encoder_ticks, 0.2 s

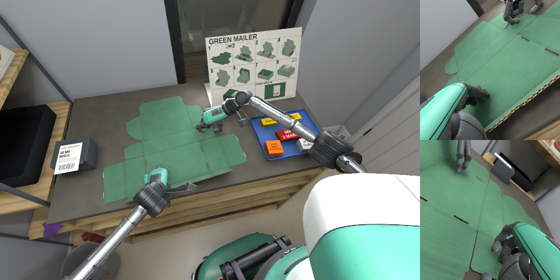R joints 71 18 -56 59 88 -63 -51, 625 -6 1, 4 14 -99, 24 96 15, 21, tips 16 21 108, 17 71 108, 6 44 75, -10 40 66, -21 39 60. L joints 102 79 -107 132 50 -56 58, 446 227 18, -2 1 -100, -99 15 2, 96, tips 15 13 123, 21 -106 124, 4 -106 125, -12 -107 122, -28 -103 103. Torso joints 220. Base. Camera 174 176 679, 51 -21 -84, -38 -93 1
2852,2251,1409,2718,3055,1329,1464,21,16,21,108,17,71,108,6,44,75,-10,40,66,-21,39,60,3203,2943,828,3555,2614,1406,2710,96,15,13,123,21,-106,124,4,-106,125,-12,-107,122,-28,-103,103,220,0,0,2048

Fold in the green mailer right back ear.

2855,2246,1409,2721,3053,1331,1475,6,18,25,106,17,71,108,6,44,75,-10,40,67,-22,39,59,3202,2936,824,3542,2637,1406,2696,96,15,12,122,22,-106,124,5,-102,127,-12,-107,122,-28,-104,102,220,0,0,2048
